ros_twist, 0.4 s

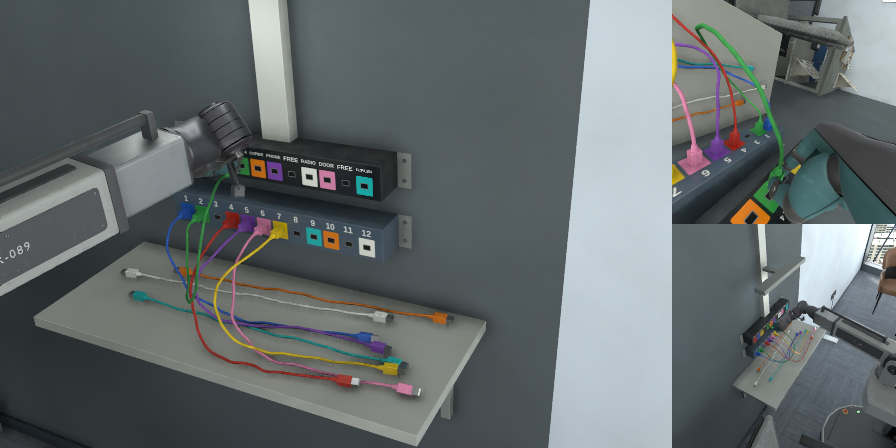R 770 13 277, 87 6 -48, -21 94 -26, 0, tips 21 42 119, 15 64 122, 7 32 70, -8 29 64, -17 31 56. Base. Camera -254 -810 820, 76 45 -46, 49 -87 -5

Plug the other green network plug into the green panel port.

twist: {linear: {x: -0.009, y: 0.010, z: -0.006}, angular: {x: -0.60, y: -0.05, z: -0.02}}
gripper: {position: 0.000}
thumb: {thumb_x: 0.000, thumb_y: -0.005, thumb_z: 0.003}
index: {index_x: -0.002, index_y: 0.004, index_z: 0.002}
middle: {middle_x: 0.000, middle_y: 0.000, middle_z: 0.000}
ring: {ring_x: 0.000, ring_y: 0.000, ring_z: 0.000}
little: {little_x: 0.000, little_y: 0.000, little_z: 0.000}
cmd_vel: {linear: {x: 0.000, y: 0.000}, angular: {z: 0.000}}
